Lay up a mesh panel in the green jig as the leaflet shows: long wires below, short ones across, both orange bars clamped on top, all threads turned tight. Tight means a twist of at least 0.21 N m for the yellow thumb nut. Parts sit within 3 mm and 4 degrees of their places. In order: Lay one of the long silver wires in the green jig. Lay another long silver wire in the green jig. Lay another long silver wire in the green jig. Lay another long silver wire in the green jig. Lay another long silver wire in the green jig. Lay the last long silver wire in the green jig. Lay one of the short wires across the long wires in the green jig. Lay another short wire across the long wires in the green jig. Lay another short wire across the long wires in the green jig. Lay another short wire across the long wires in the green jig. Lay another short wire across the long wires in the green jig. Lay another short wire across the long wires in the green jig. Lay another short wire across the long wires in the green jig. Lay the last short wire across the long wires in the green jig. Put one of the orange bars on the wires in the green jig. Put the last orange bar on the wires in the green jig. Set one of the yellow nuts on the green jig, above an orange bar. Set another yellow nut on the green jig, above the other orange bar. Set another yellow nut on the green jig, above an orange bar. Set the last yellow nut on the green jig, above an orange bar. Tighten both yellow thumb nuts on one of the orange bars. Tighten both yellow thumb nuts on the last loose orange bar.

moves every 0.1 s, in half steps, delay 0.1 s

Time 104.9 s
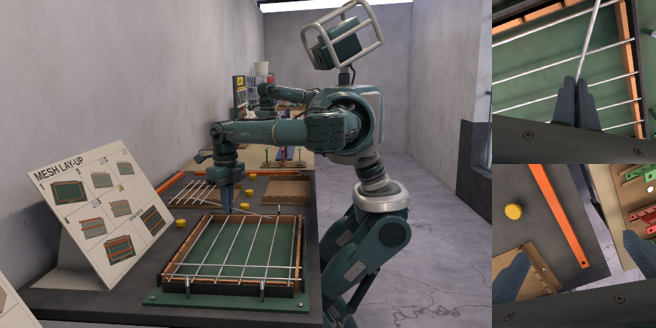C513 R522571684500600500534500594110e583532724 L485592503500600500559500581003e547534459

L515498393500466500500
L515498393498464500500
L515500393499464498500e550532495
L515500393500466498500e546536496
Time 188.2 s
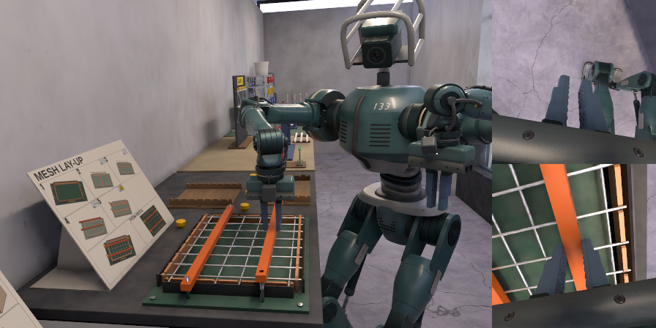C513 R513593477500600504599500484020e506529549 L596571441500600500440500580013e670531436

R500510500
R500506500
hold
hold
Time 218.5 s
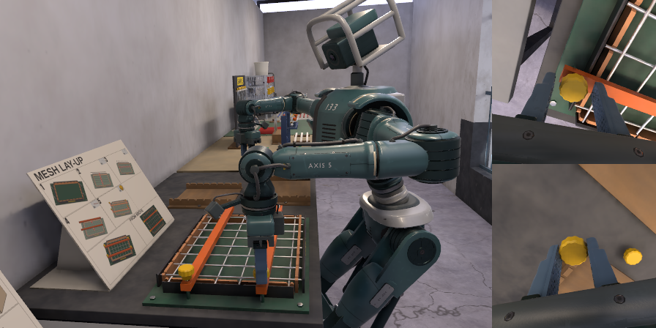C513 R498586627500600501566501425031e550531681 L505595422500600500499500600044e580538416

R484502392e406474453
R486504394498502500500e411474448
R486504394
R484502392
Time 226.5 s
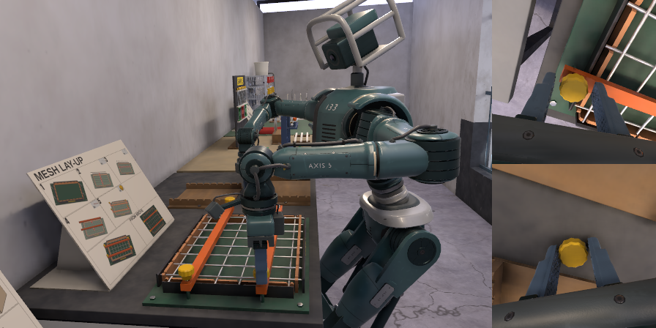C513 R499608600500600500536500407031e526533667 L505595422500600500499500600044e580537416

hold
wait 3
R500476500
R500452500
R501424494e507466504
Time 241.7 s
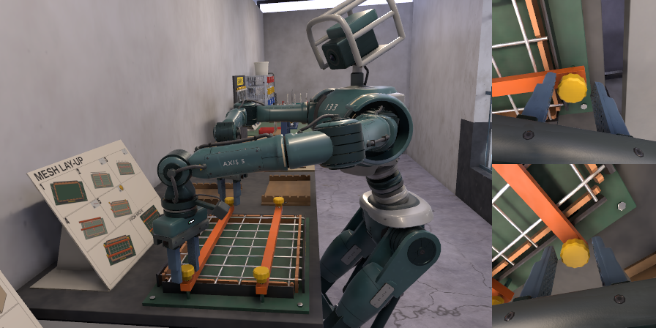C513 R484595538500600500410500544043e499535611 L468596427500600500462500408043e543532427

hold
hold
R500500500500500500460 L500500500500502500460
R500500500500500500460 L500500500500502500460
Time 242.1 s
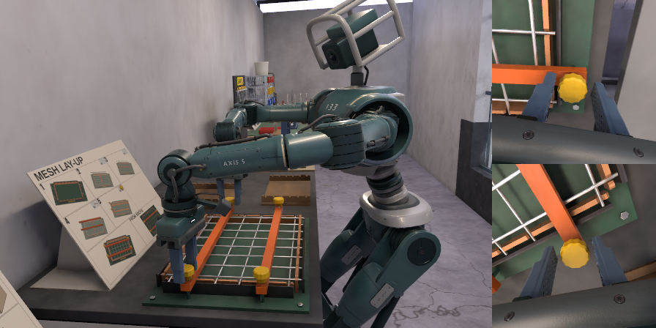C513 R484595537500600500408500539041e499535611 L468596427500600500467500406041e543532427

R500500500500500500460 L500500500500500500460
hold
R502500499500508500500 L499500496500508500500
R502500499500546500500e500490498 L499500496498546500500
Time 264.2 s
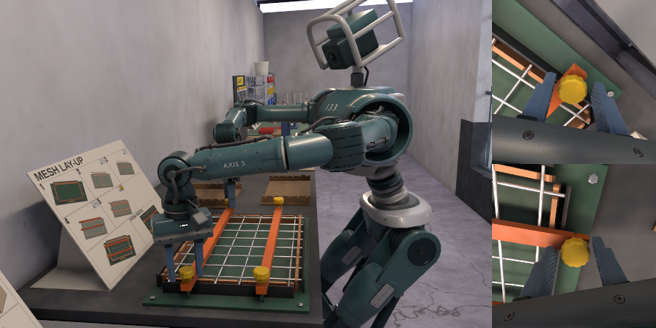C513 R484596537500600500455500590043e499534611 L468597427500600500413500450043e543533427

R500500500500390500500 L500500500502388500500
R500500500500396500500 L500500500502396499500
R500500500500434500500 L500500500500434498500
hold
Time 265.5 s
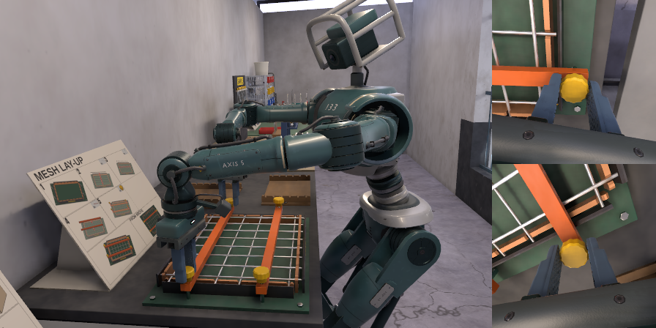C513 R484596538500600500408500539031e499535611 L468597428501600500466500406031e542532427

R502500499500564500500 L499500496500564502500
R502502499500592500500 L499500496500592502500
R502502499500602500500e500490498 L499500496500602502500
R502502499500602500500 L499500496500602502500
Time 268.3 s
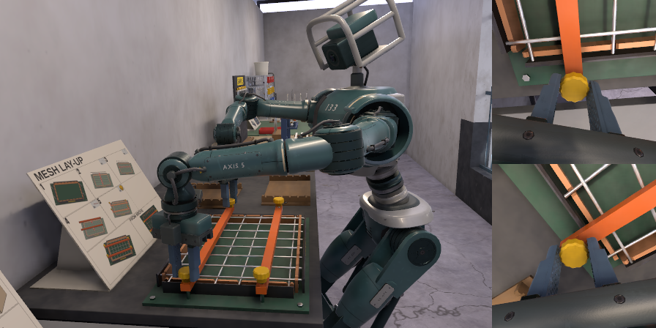C513 R484596538500600500444500417032e499528610 L468597427500600500586500450032e543535427

L500500500
hold
R500500500500502500515 L500500500500502500515
hold
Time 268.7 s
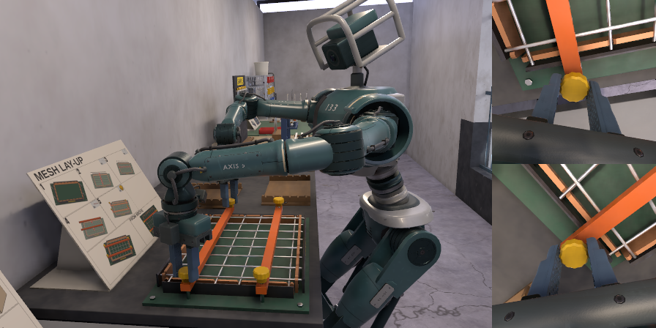C513 R484596538500600500440500420032e499528610 L468597427500600500583500445031e543535426

hold
hold
hold
hold
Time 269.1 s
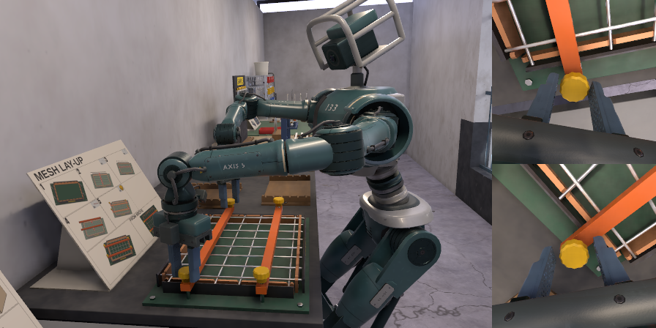C513 R484596538500600500439500421046e499528610 L468597427500600500583500444045e543535426

hold
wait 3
R500480500 L500480500
R502460499 L502458500
R515444497500494500500 L515444497500494500500
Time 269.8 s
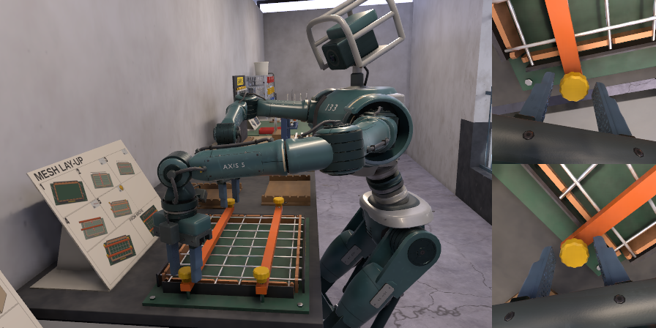C513 R484593538500600500439500421046e500526610 L468595427500600500583500444046e543534426

R530444495500488500500 L532444495500488500500
R545462492500478500500 L549464493502478500500e544484478
R558486491500470500500 L560486491502470500500e555496474
R566502489500468500500 L566502491500468500500e564508474
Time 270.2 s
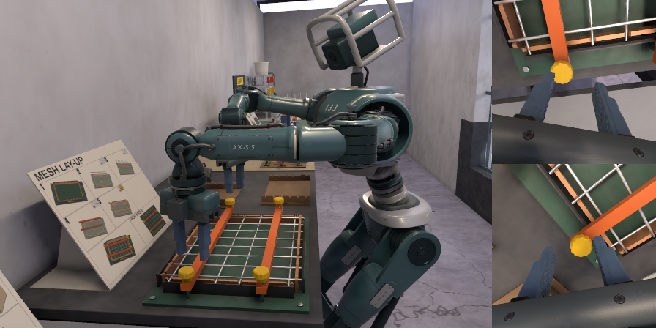C513 R490584537500600500447500415046e500521610 L474585426500600500588500452046e549531423

R571506488500468498500 L570506490500468498500
R571506488500466498500 L572504490500466498500
R570506490500466500500 L570506490500466500500
R570504490500468500500 L570506490500468500500
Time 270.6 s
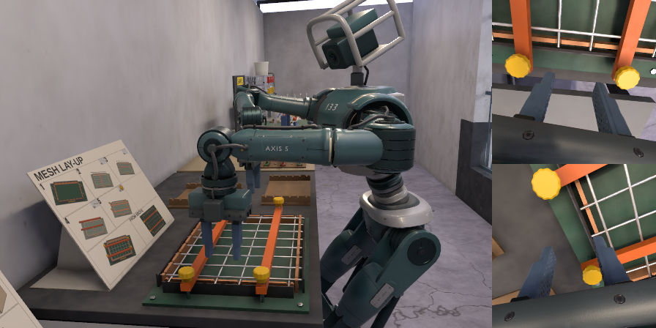C513 R507585534500600500473500404046e500521607 L491586424500600500598500479046e568534417

R566504489500470498500 L566506491502470499500
R551504492500476498500 L551504492502476499500
R536504494500482500500 L536504494500482498500
R517502496 L519502498
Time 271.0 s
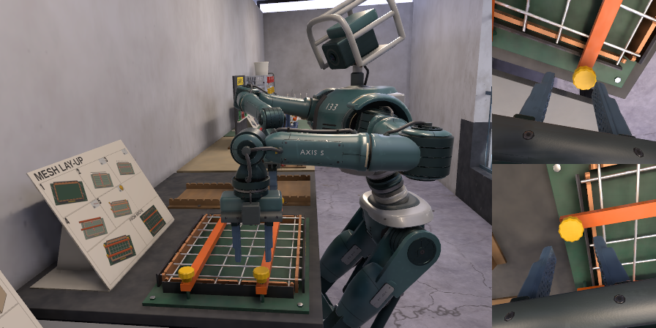C513 R519586532500600500493500400046e501520603 L503587422500600500600500499046e579537416

hold
L500500500500500500500
hold
R500502500500498498500 L500502500
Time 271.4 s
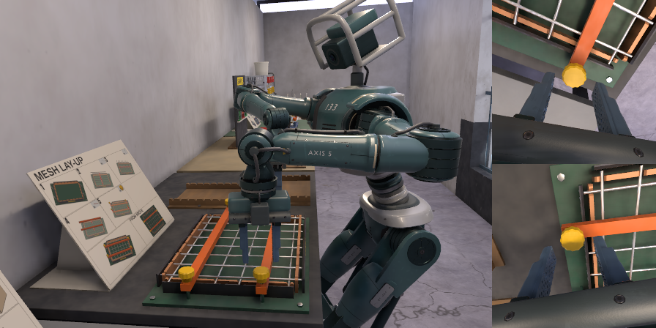C513 R521586531499600500495500400046e501520603 L505587422500600500600500502046e580537416

R500510500500494498500 L500510502500496500500
R500520502500490500500 L499520504500490500500
R500522500500486500500 L501524502500486500500
R500522500500486500500 L500522502500486500500
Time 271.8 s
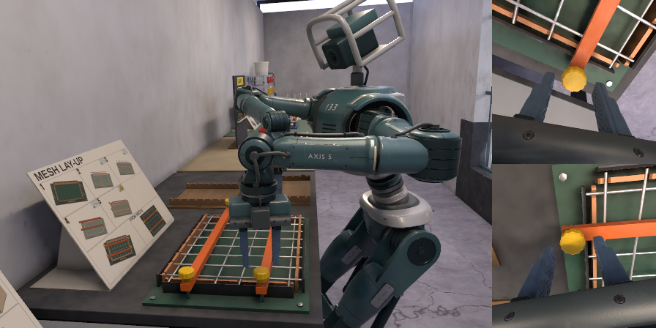C513 R521589531500600501502501400046e500523602 L505591423500600500600500508046e580537416

R500520500500486500500 L500520500500486500500
R500520500498486500500 L500520500500486500500
R500518500498486500500e500504498 L500520500500486500500
R500516500500482500500 L500516500500482500500
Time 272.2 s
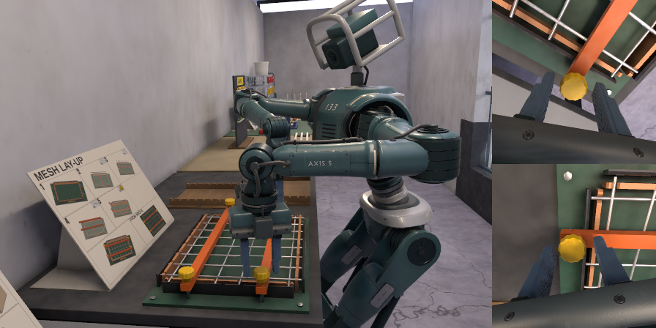C513 R521594531500600500512500401046e500525602 L505595423500600500598500518046e580537416

R500510500500448500500 L500508500502450500500
R500504500500412500500 L500502500502416500500
R500500500500394500500 L500500500500400500500
R500500500500392500500 L500500500500400498500
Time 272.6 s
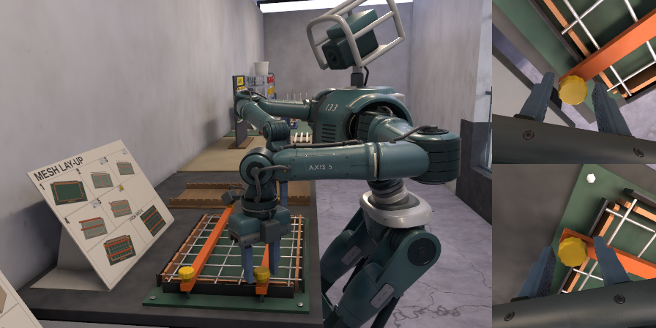C513 R521595531500600500563500422046e500527602 L505596423500600500576500565046e580538416

R500500500498392500500 L500500500500398498500
R500498500498392500500 L500500500500398500500
R500500500500392500500 L500500500500398500500
R500500500500390500500 L500500500502396500500
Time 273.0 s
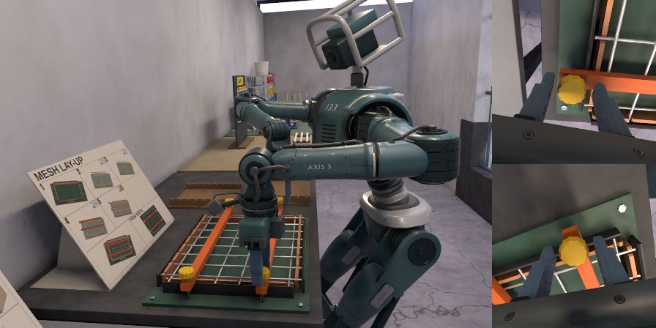C513 R521595531500600500600500492046e499529602 L505596423500600500509500600046e580538416

R500500500500390500500 L500500500502398500500
R500500500500392500500 L500500500500398500500
R500500500498392500500 L500500500500398500500
R500500500498392500500 L500500500502400500500
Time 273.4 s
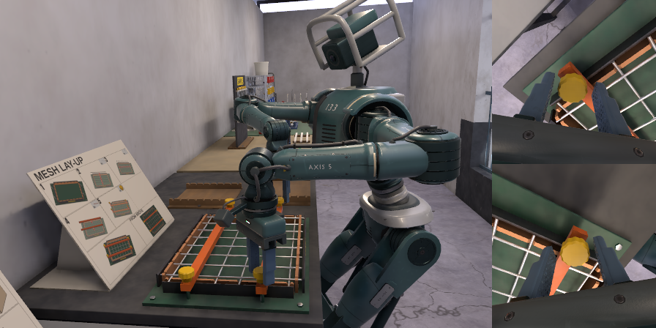C513 R521595531500600500574500567046e499530603 L505596423500600500438500578046e580538416

R500500500500390500500e500498500 L500500500502396500500
R500500500500392500500 L500500500500404498500
R500500500500392500500 L500500500500440498500
R500500500500398500500 L500500500500478500500
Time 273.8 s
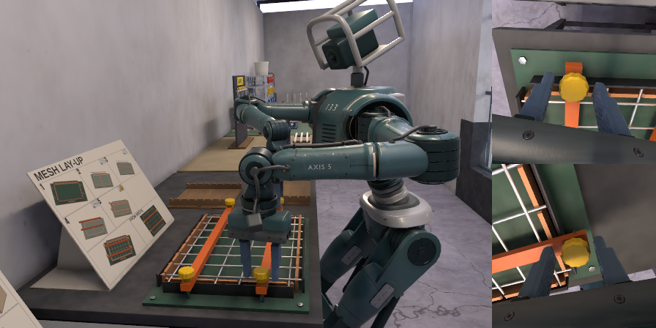C513 R521595531500600500503500600046e499531603 L505596423501600500403501526046e580538416

R500500500500436500500
hold
hold
R500500500500500500500
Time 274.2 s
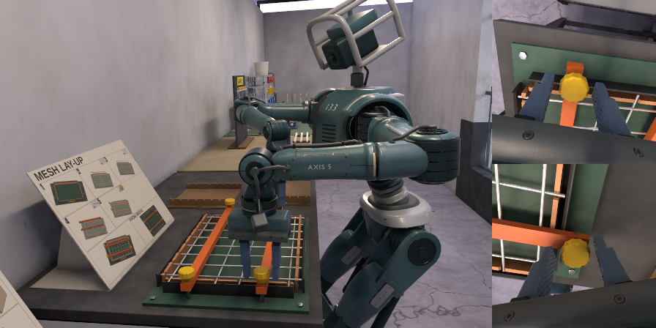C513 R521595531500600500474500597046e499531603 L505596423500600500403500524046e580538416

R500500500500500500460 L500500500500500500460
R500500500500500500460 L500500500500500500460
R500500500500500500460 L500500500500500500460
R500500498500500500500 L500500500500500500465
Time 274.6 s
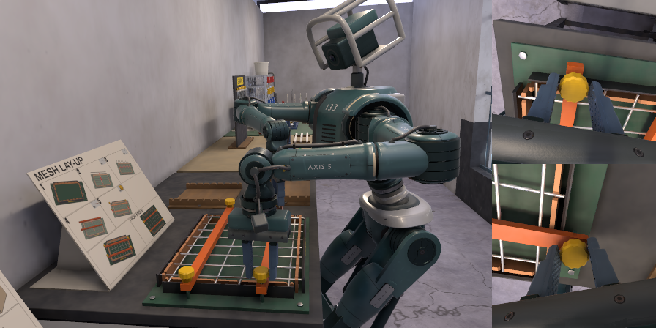C513 R521595532500600500474500597031e499531603 L505596423500600500403500524031e580538416

hold
hold
R500500498500524500500 L500500500500524500500
R500500498500566500500 L500500500500566500500
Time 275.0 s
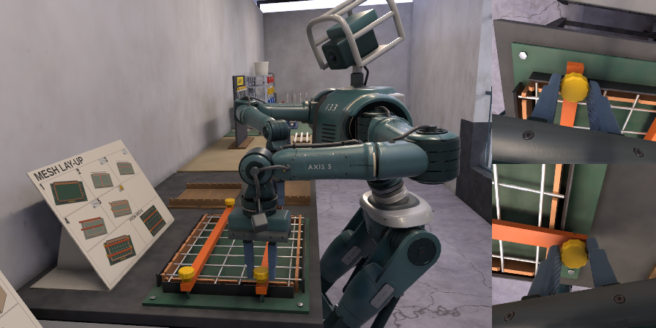C513 R521595532500600500476500597031e499531603 L505596423500600500403500526031e580538416

R500500498500596500500 L498500500500596500500
R500500498498606500500 L498500500500606502500
R500500498498606500500 L498500501500606502500
R501500496500608500500 L498500501500606502500
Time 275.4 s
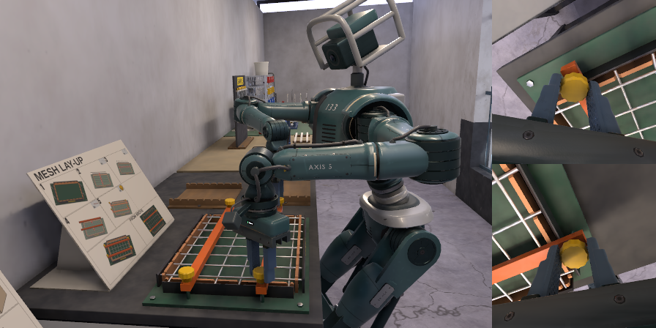C513 R521595532500600500551500586031e499531603 L505596422500600500451500587031e580538416

R501500496500608500500 L498500501500606500500
R501500494500608500500e501488494 L496500501500608500500
R501500494500608502500 L495500503500608502500
R499500494500610502500 L495500505500608502500
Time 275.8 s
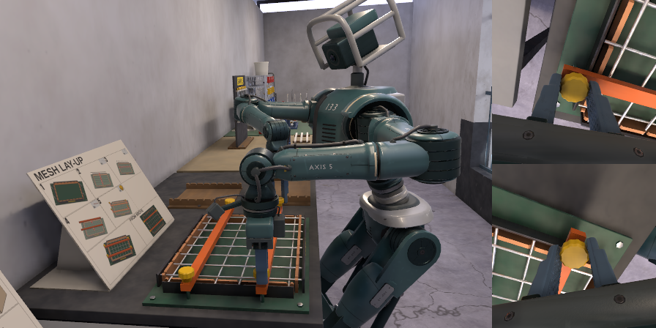C513 R521595532500600501597500524031e499529603 L505596422500600500527500596031e580537416

R499500494498608500500 L495500505500608502500
R499500494498608501500 L497500505500608502500
R497500493500608502500 L496500507500608502500
R497500493500608502500 L496500507500606502500
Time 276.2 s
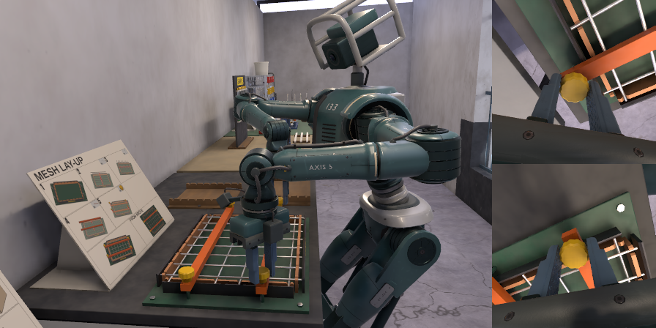C513 R521595532501600501585500447031e499528602 L505596422500600500588500548031e580537416

R497500495500608502500 L496500507500606502500
R497500495499608504500 L498500508500608502500
R497500495499608504500 L498500508501608502500
R497500495500608502500e503484495 L500500508502608500500
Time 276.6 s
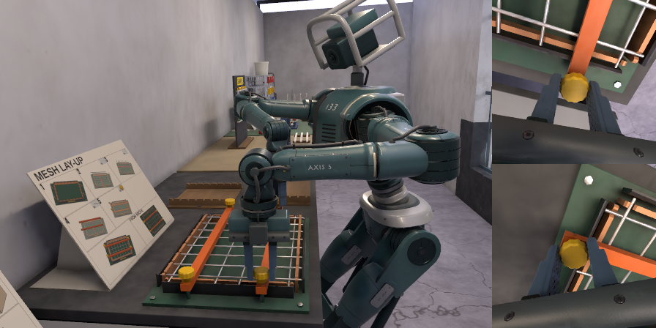C513 R521595532501600500532500405031e499527602 L505596422500600499598500481031e580537416

R497500497500610502500 L500500508502608500500
R497500497501608502500 L500500508502606500500
R497500497501606502500 L503500507500606500500
R496500499501608502500 L503500507500608500500
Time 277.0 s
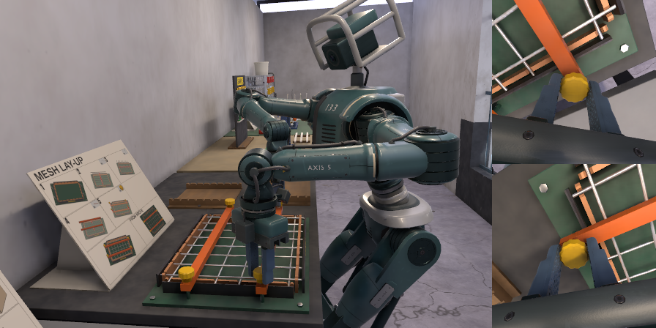C513 R521595532500600500446500416031e500524602 L505596422500600499547500412031e580538416

R496500499500586500500 L503500507500584500500
R496500499500542500500 L503500505500540498500
hold
hold
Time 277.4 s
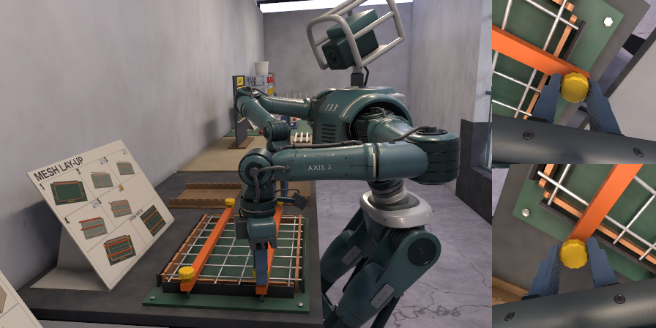C513 R521595532500600500418500442031e500523602 L504596422500600500510500401031e580538416

R496500499502502500512 L503500505500500498512
hold
R500500500500500500500
hold
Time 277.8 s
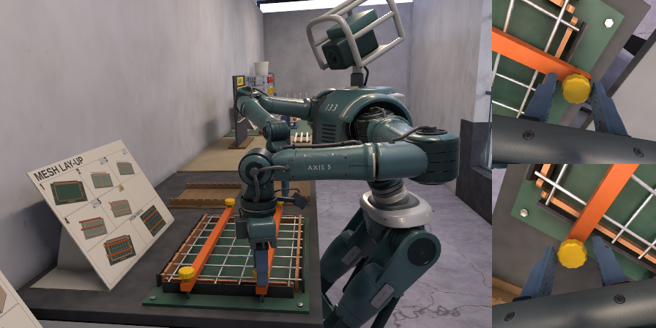C513 R521595531500600500418500443043e500522601 L505596423500600500510500401043e580538416

R500500500500492500500 L500500500500492500500
R500500500500454500500 L500500500502454500500
R500500500500414500500 L500500500502412500500
R500500500500394500500 L500500498500392500500
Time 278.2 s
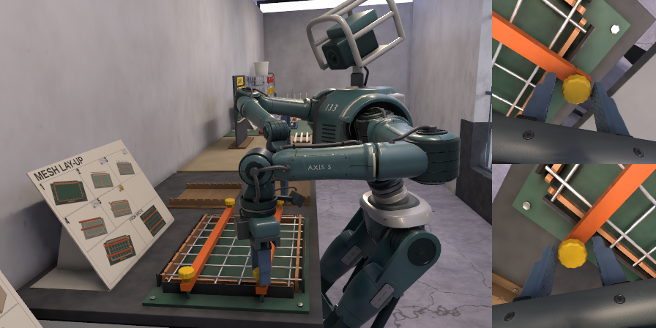C513 R521595531500600500441500419043e500524602 L505596423500600501542501409043e580538416

R500500500500390500500 L500500500500390500500
R500500500500390500500 L500500500500390500500
R500500500500390500500 L500500500502390500500
R500500500500390500500 L500500500502390499500
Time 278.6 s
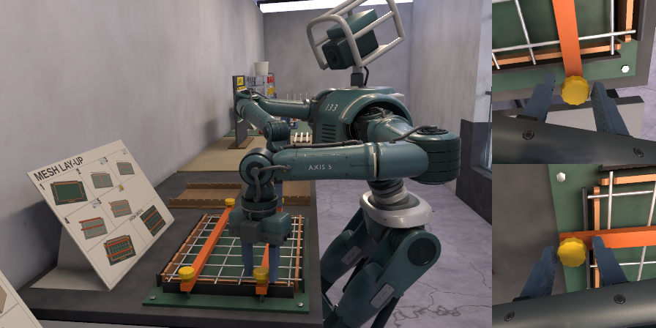C513 R521595531500600500509500400043e500525602 L505596423500600500592500460043e580538416

R500500500500390500500 L500500500500390498500
R500500500498390500500 L500500500500390500500
R500500500498390500500 L500500500500390500500
R500500500500390500500 L500500500502390500500
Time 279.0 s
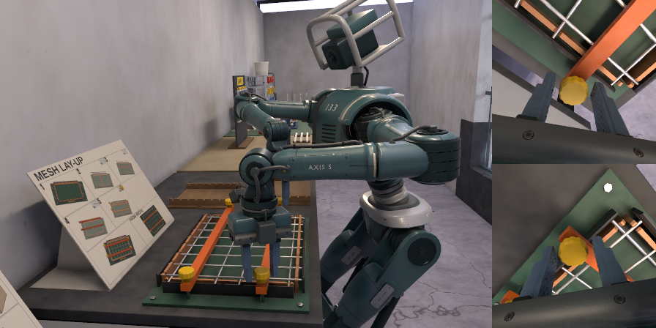C513 R521595532500600500585500447043e499528603 L505596423500600500587500548043e580538416

R500500500500388500500 L500502500502388500500
R500500500500390500500 L500500500500390498500
R500500500500390500500 L500500500500390498500
R500500500500390500500 L500500500500390500500
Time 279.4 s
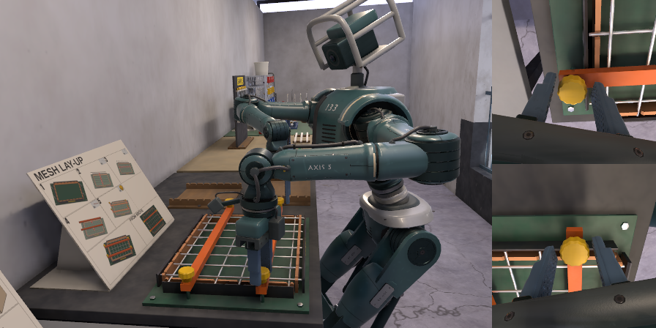C513 R521595532500600500596500526043e499530603 L505596423500600500524500597043e580538416

R500500500500390500500 L500500500500390500500
R500500500500392500500 L500500500502390500500
R500500500500390500500 L500500500502388500500
R500500500500388500500 L500500498500388500500
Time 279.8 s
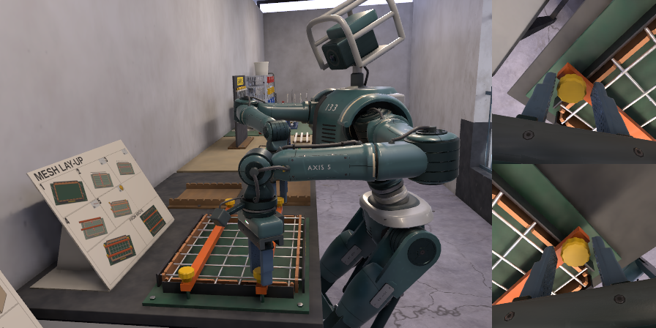C513 R521595531500600500546500589043e499531603 L505596423500600500444500583043e580538416

R500500500500390500500e500498500 L500500500500390500500
R500500500500390500500 L500500500502390500500
R500500500500390500500 L502500500502390500500
R500502500500390500500 L500500500500390500500
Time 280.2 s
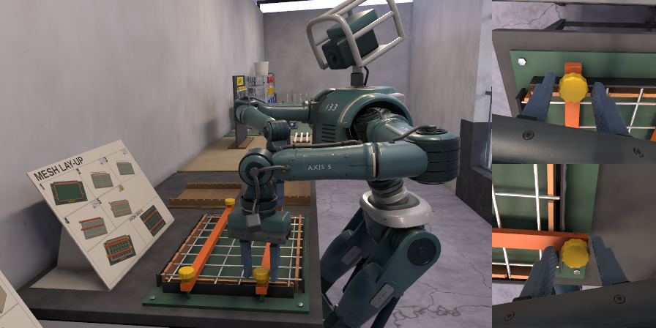C513 R521595531500600500467500594043e499532603 L505596423500600500401500516043e580538416

R500500500500390500500 L500500502500390500500
R500500500500392500500 L500500500502392500500
R500500500500390500500 L500500500502390500500
R500500500500388500500 L500500500500388500500
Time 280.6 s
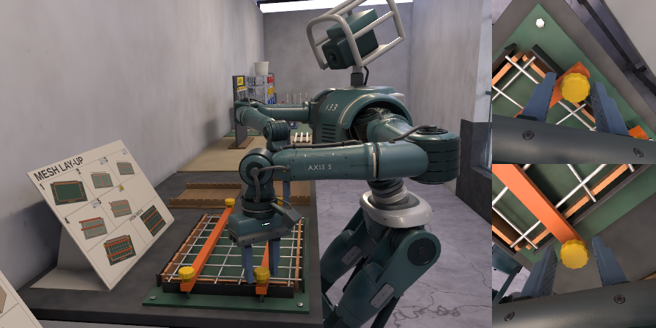C513 R521595532500600500408500540043e499533603 L505596423500600500421500439043e580538416

R500500500500396500500 L500500500500396498500
R500500500500436500500 L500500500500436500500
L500500500500476500500
R500500500500496500500
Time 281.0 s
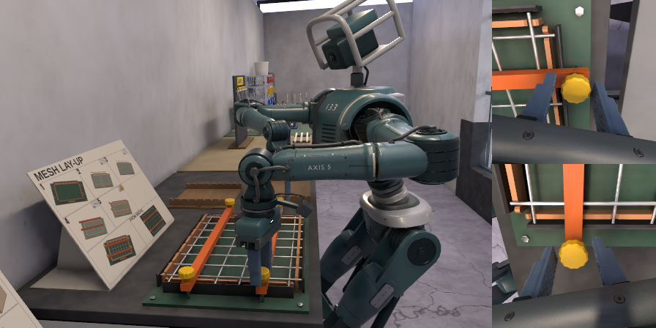C513 R521595532500600500400500492043e499533603 L505596423500600500460500408043e580538416

hold
hold
R500500500500502500460 L500500500500502500460
R500500500500500500460 L500500500500500500460
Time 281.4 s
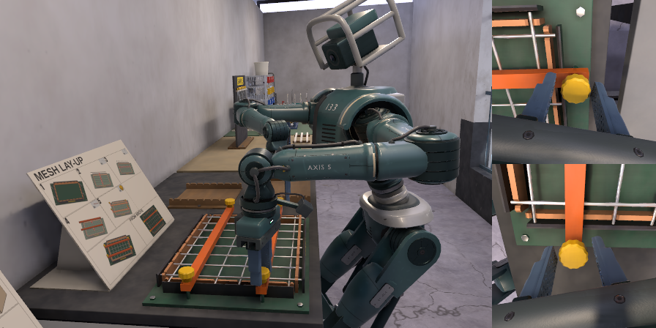C513 R521595532500600500400500491038e499533603 L505596423500600500460500408038e580538416

R500500500500500500462 L500500500500500500462
hold
R498500500500508500500 L501500502500508500500
R498500500502546500500 L501500502500546500500
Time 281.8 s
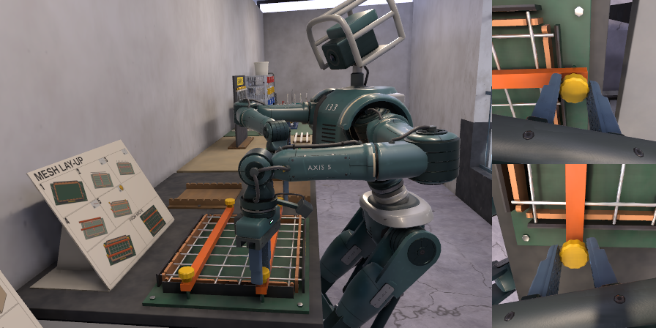C513 R521595532500600500400500493031e499533603 L505596422500600500458500409031e580538416

R498500500502588500500 L501500502500588500500
R498500500500606500500 L501500502500606500500
R500500500500610500500 L501500502500610500500
R500500500500610500500e500490500 L501500502500612500500
